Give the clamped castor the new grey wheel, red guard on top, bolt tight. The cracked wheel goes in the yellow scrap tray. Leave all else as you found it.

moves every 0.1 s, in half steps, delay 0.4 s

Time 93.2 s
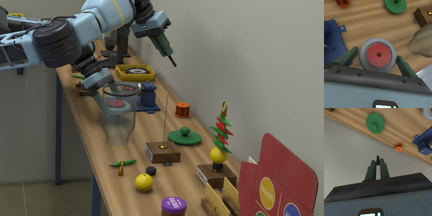C519 R511596643555582515431535563012e441576573 L475648661560577479468500405101e413608745

L500500500500500500490
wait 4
L500490500
L498476501
L492464507499496498500
L480462518501492497500
L459474534502482499500
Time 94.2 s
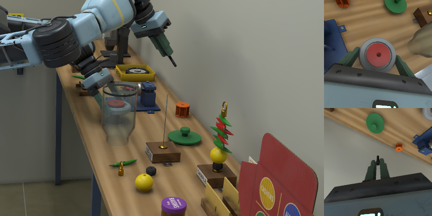C519 R511596643555582515431535563012e441576573 L475646661560577479468500405099e413608745

L441490551500474500500e491490533
L438500561500470500500e487494539
L441504567501470502500e485500540
L456508570501472502500e484504541
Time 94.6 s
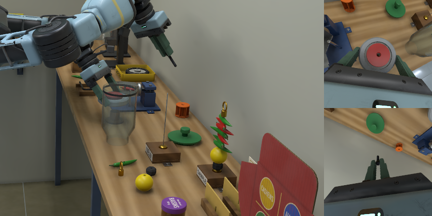C519 R511596643555582515431535563012e441576573 L468640667563576485477500403099e413604748

L472512574501474502500e482504542
L486512574501476502500
L493512570500480500500
L498510554500486500500
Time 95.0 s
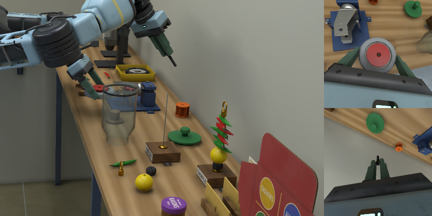C519 R511596643555582515431535563012e441576573 L458641680564576497496500400099e410604758

L498508538500490500500
L499504519
L498500505502498499500
hold
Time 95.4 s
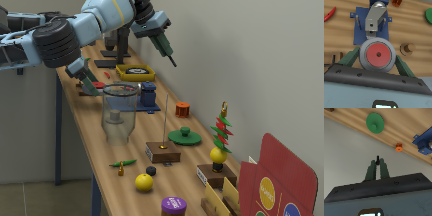C519 R511596643555582515431535563012e441576573 L456643694564577507511500401099e405606767

hold
L500500500
hold
hold
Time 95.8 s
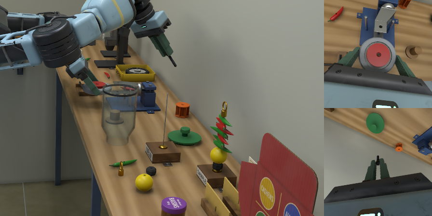C519 R511596643555582515431535563012e441576573 L456644697564576509514500401099e405606768

L503498501
L508498502
L511498503
L511500503
L511500503
L510502501
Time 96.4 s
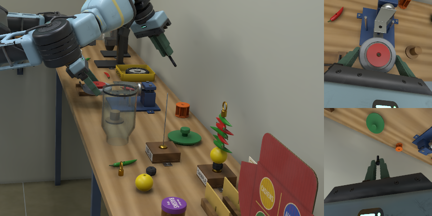C519 R511596643555582515431535563012e441576573 L457644697564576509513500401099e405606768

L510500501
L511500503
L511498503
L509500504
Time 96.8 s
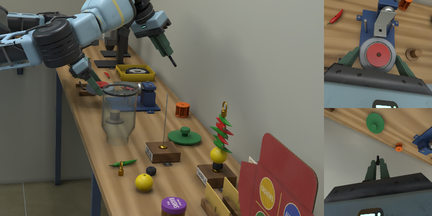C519 R511596643555582515431535563012e441576573 L460644698564576509513500401099e405606768

L511500503
L511500503
L510498501
L508496502
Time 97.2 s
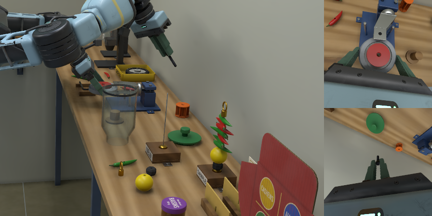C519 R511596643555582515431535563012e441576573 L462644698564576509513500401099e405606768

L508494502
L509494504
L508496502
L508498502e499492503
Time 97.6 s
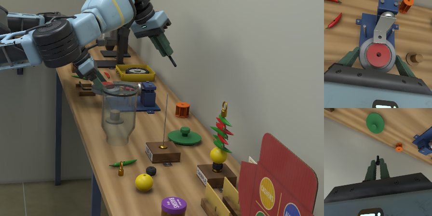C519 R511596643555582515431535563012e441576573 L464644699564576509513500401099e405606768

L511498503
L511498503
L511498503
L511498503
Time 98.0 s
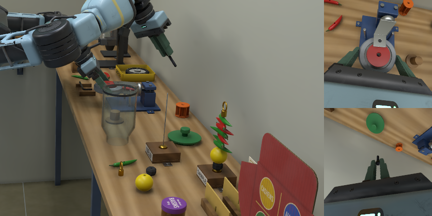C519 R511596643555582515431535563012e441576573 L466643699564577509513500401099e405605768

L511500503
L511500503
L511500503
L511500503
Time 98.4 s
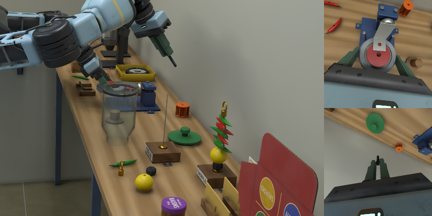C519 R511596643555582515431535563012e441576573 L468643700564577509513500401099e405605768

L511500503
L511500503
L508500502
L508500502
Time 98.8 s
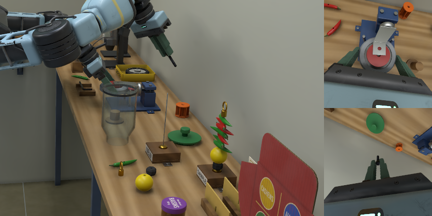C519 R511596643555582515431535563012e441576573 L471644701564576509513500401099e405605767

L508500502
L507500501
L503500501
hold
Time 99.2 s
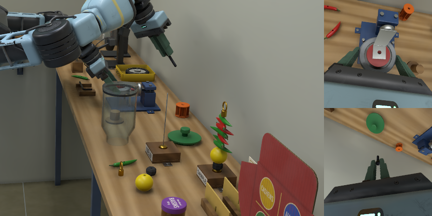C519 R511596643555582515431535563012e441576573 L473644702564576509513500401099e405605767

hold
hold
hold
L500500500500500500511
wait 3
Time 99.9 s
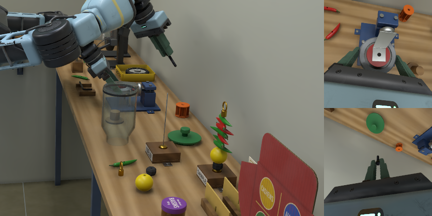C519 R511596643555582515431535563012e441576573 L474644702564576509513500401100e405605767

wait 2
L487484498
L471466498
L461456503504506503500
L454456512512516505495
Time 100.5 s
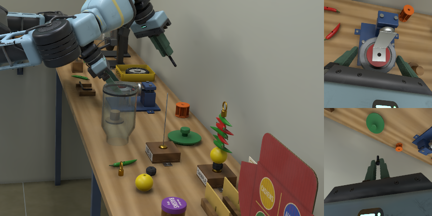C519 R511596643555582515431535563012e441576573 L474643702564576509513500401110e405606767

L452462522518526508500
R497500506499500503500 L453466530524534510487e473458538
R475502537497500511500 L452470538529540511500e468456541
R451504573494500522500 L449472544532544512485
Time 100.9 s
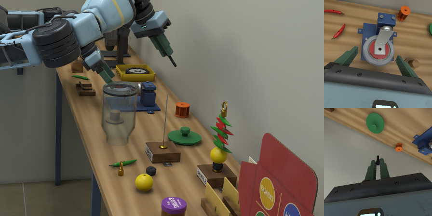C519 R511596643555582515431535563012e441576573 L465634703563577508505506400105e403601770

R436508595491500530500 L450478546533544514500
R429512603491500533500 L451482548533546514484
R430520600492500532500 L453488547533546514500
R434528596493500529500 L453492547533546514485
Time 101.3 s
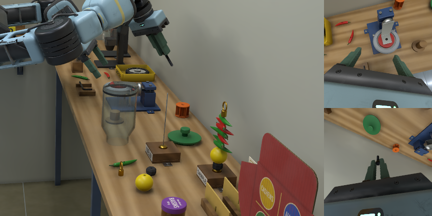C519 R506597651548587513428530562012e443574580 L455628710559580507478525406078e396592779

R436536592492500527500 L454500546533546514500
R439542588493498524500 L457504546533546514487e456486531
R442546586494498522500 L460508547532546512500e453486530
R446546580495500521500 L462508544531542510481e456494529
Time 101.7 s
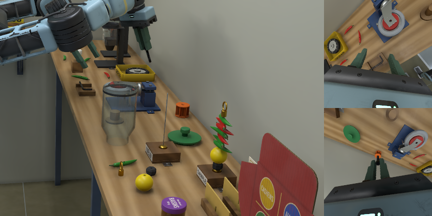C519 R489602675524597506422515561012e446571601 L444625722553584509442544432048e387587788

R448548576495500521500 L469508535525534509500
R454554566494500519500 L478506526518526508500
R473552542497500511500 L491502512509512504500
R487552518500500504500 L497500504
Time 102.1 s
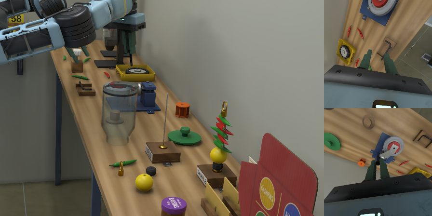C519 R478610691510600503420506560012e446575620 L436627731550586512422550462022e377585795

R496542505501500502500
R498530501 L501500497500500500500
R501514502 L500500500
hold
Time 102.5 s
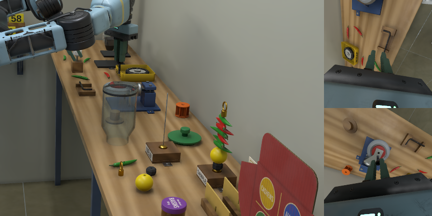C519 R471623701500600500420500560012e445581630 L433627735548586514417550476017e374585797

hold
hold
R500502500
R500506500
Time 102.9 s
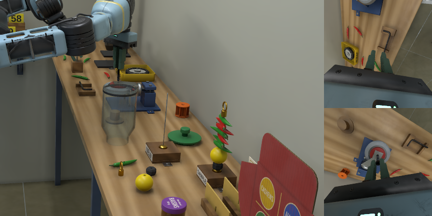C519 R471626702500600500420500560012e446583629 L433627735548586514417550476017e374585797

R500510500
R500512500
R500512500
R500512500
R500510500
R500510500
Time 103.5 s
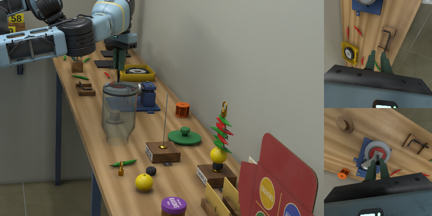C519 R471628702500600500420500560012e446584629 L433627735548586514417550476017e374585797

R499512498
R499512498
R500512500
R500512500
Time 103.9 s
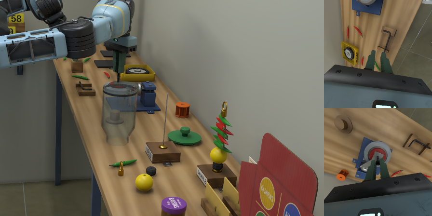C519 R471631702500600500420500560012e446586629 L433627735548586514417550476017e374585797

R500512500
R500510500
R500510500e501498502
R500512500
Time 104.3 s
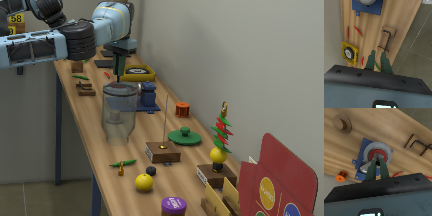C519 R471633702500600500420500560012e447587628 L433627735548586514417550476017e374585797

R500510500
R500512500
R500512500
R500512500
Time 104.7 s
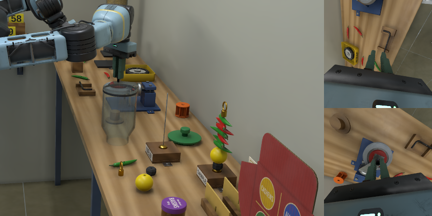C519 R471635702500600500420500560012e447587628 L433627735548586514417550476017e374585797

R500500500
hold
hold
hold
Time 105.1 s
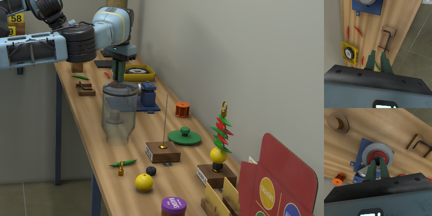C519 R471638702500600500420500560012e447588628 L433627735548586514417550476017e374585797

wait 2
R500500500498546501500
R500500500498592501500
R500500500498608501500
R500500500500608500500
R502500499500608500500
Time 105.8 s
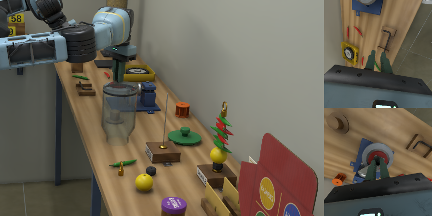C519 R471638702500600500429500570012e447588628 L433627735548586514417550476017e374585797

R502500499501606502500
R501500497499606503500
R501500497499608503500
R501500497498608501500
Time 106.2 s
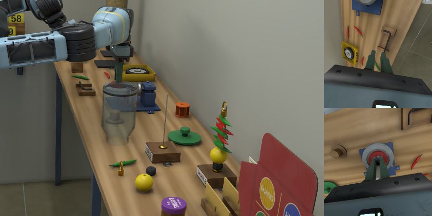C519 R471638702500600500492500600012e447588628 L433627735548586514417550476017e374585797

R501500497498602501500e499488498
R501500497498576501500
R500500496500552500500
R500500496500538500500
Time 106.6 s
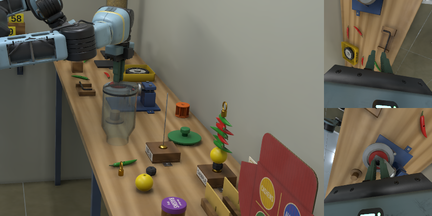C519 R471638702500600500574500567012e447587628 L433627735548586514417550476017e374585797

R500500496498534501500
R500500496498534501500
R500500496498540501500
R500500496498566501500
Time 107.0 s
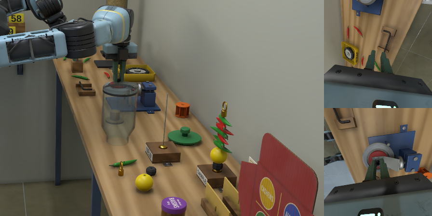C519 R471638702500600501596500528012e447586628 L433628735548586514417550476017e374585797

R498500496498592501500
R498500496499604503500
R498500496499608503500
R498500496497608504500
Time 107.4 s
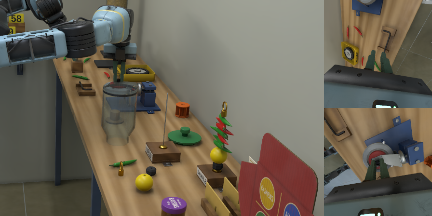C519 R472638702500600500600500492012e446585628 L433627735548586514417550476017e374585797

R498500496497606504500e496488500
R498500496499606503500
R496500497499606503500
R496500497499608503500
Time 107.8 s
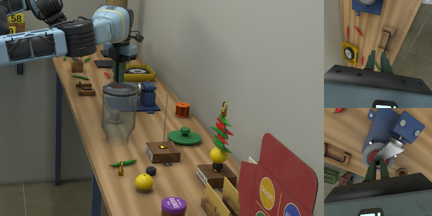C519 R472638702501600501571500430012e446584628 L433627735548586514417550476017e374585797

R497500499499606503500
R497500499499606503500
R497500499499606503500
R497500499499608503500e496484505
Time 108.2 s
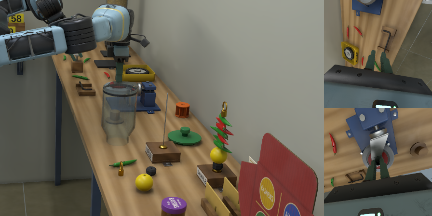C519 R472638702500600501498501400012e446582628 L433627735548586514417550476017e374585797

R497500499499602503500
R498500501499564503500
R498500501
hold
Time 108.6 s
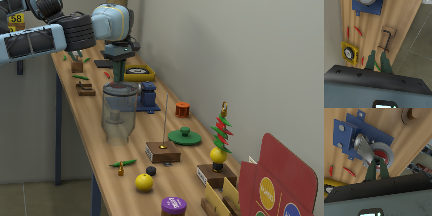C519 R472638702500600500427501432012e445579628 L433627735548586514417550476017e374585797

R498500501500500500500
hold
hold
R498500501500500500508
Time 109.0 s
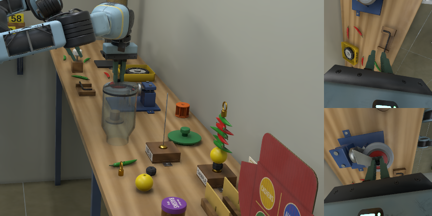C519 R472638701500600500406500465012e445578629 L433627735548586514417550476017e374585797

hold
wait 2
R502500499500492500500
R500500500500454500500
R500500500500414500500
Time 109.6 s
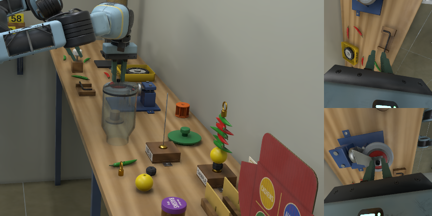C519 R471638702500600500406500465020e445578629 L433627735548586514417550476017e374585797

R502500499499398498500
R502500499501394497500
R500500500502392499500
R500500500500392500500
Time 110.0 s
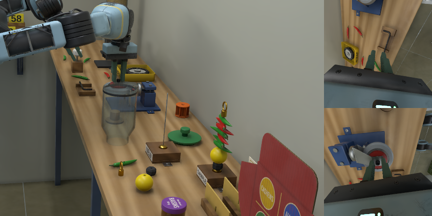C519 R471638702500600500423500436020e445580629 L433627735548586514417550476017e374585797

R500502500499392498500
R500502500501392497500
R500500500501394497500
R500498500501394497500
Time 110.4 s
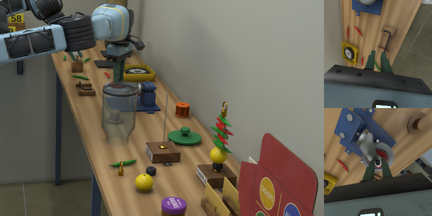C519 R471638702500600500493500400020e446582629 L433627735548586514417550476017e374585797

R499500498500394500500e500500500
R499500498500392500500
R500500500501392497500
R500500500501394497500
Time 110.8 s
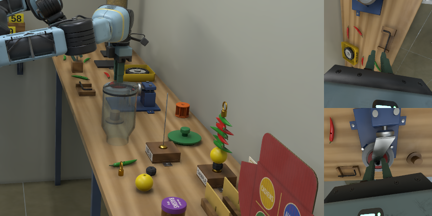C519 R471638702500600500567500426020e446584628 L433627735548586514417550476017e374585797

R500500500500394500500
R500500500500392500500
R500500500501392497500
R500500500501394497500
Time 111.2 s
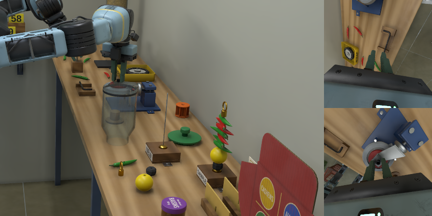C519 R471638702500600500600500498020e446585628 L433627735548586514417550476017e374585797

R500502500499394498500
R500502500499392498500
R500500500500392500500
R500500500500394500500
